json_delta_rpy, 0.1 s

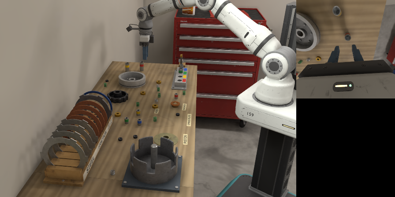R 72 -695 89, 0 0 -100, -84 -54 0, 37. Base. Camera 1360 407 666, -69 -58 -44, -64 76 0

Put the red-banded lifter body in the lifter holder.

{"arm": {"position": {"x": 1.1, "y": -4.6, "z": -2.5}}}
